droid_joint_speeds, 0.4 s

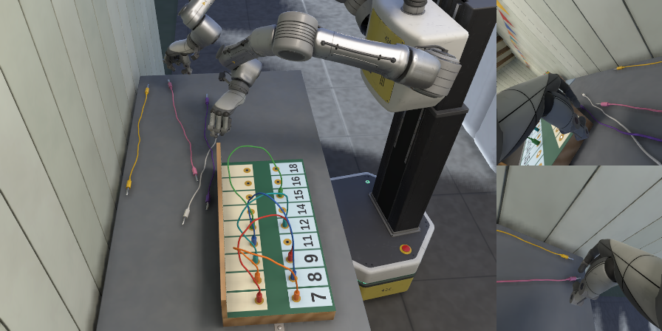R joints 107 54 -124 84 -111 58 -85, 727 -334 115, 3 -16 -99, 83 -55 11, 11, tips 17 31 122, 18 70 124, 6 47 80, -11 44 71. L joints 111 12 -117 78 -103 92 -48, 645 35 103, 20 34 -92, -63 -68 -39, 11, tips 16 -31 122, 18 -70 123, 7 -47 80, -11 -44 71. Torso joints 643. Base. Camera 800 1114 1056, -16 -69 -71, -97 22 0

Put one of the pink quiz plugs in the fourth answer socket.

[-0.04, -0.12, -0.07, -0.15, -0.12, 0.03, -0.51, 0.90, 0.000, 0.000, 0.000, 0.000, 0.000, 0.000, 0.000, 0.000, 0.000, 0.000, 0.000, 0.000, -0.02, 0.03, -0.08, -0.16, -0.07, -0.19, -0.84, 0.89, 0.000, 0.000, 0.000, 0.000, 0.000, 0.000, 0.000, 0.000, 0.000, 0.000, 0.000, 0.000, 0.000, 0.000, 0.000, 0.000]
